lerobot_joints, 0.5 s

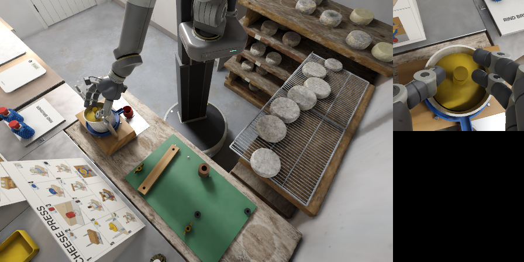R joints 44 33 -25 130 6 -26 116, 255 -557 162, 13 -68 -72, -98 -19 0, 36, tips 0 -31 176, 30 27 178, 0 29 178, -30 120 161. Torso joints 906. Base. Camera 827 -331 856, -44 19 -88, 31 95 5
{"j1.pos": 43.6, "j2.pos": 33.0, "j3.pos": -25.3, "j4.pos": 129.7, "j5.pos": 5.8, "j6.pos": -25.9, "j7.pos": 116.3, "grip.pos": 24, "thumb_x.pos": 0.0, "thumb_y.pos": -30.5, "thumb_z.pos": 175.9, "index_x.pos": 30.3, "index_y.pos": 27.2, "index_z.pos": 177.9, "middle_x.pos": 0.0, "middle_y.pos": 29.0, "middle_z.pos": 177.7, "ring_x.pos": -30.3, "ring_y.pos": 119.5, "ring_z.pos": 161.3, "t1.pos": 906.2, "forward.pos": 0.0, "left.pos": 0.0, "turn_left.pos": 0.0}

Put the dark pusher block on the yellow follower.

{"j1.pos": 36.6, "j2.pos": 25.2, "j3.pos": -29.2, "j4.pos": 135.2, "j5.pos": 8.7, "j6.pos": -22.9, "j7.pos": 111.3, "grip.pos": 45, "thumb_x.pos": 0.0, "thumb_y.pos": -47.1, "thumb_z.pos": 175.9, "index_x.pos": 30.3, "index_y.pos": 44.4, "index_z.pos": 178.1, "middle_x.pos": 0.0, "middle_y.pos": 44.9, "middle_z.pos": 177.9, "ring_x.pos": -30.3, "ring_y.pos": 123.9, "ring_z.pos": 157.7, "t1.pos": 906.1, "forward.pos": 0.0, "left.pos": 0.0, "turn_left.pos": 0.0}
